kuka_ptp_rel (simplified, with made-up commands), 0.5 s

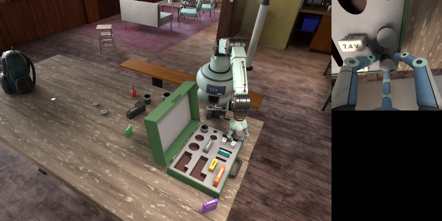R joints -9 55 61 5 60 -126, 603 131 68, -8 9 -99, -67 74 13, 39, tips 0 -27 147, 23 13 147, -24 14 146. Torso joints 275. Base. Camera 1558 -65 921, -78 -17 -60, -23 97 1

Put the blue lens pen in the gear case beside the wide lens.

PTP_REL {A1 0.45, A2 -3.77, A3 0.53, A4 -0.02, A5 3.11, A6 1.22}
GRIP(37.1)
SET_thumb({thumb_x 0.0, thumb_y 1.6, thumb_z 0.0})
SET_index({index_x -2.2, index_y -0.7, index_z 0.0})
SET_middle({middle_x 1.9, middle_y -0.9, middle_z 0.0})
